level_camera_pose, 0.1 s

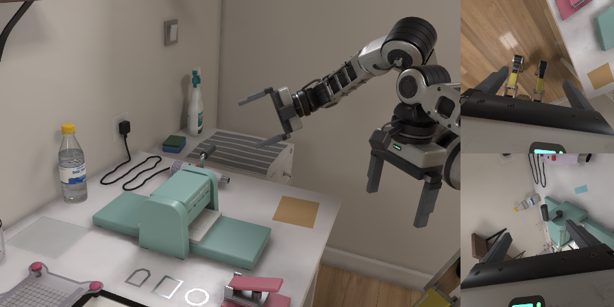R 74 383 1059, -91 41 -6, 42 89 -17, 110. L 307 368 653, 0 100 0, -38 0 93, 110. Camera 616, 2 41 91, 100 -5 0
R519596515409541494542589483110 L577592413500600500462500593110

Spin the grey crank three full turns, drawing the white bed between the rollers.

done
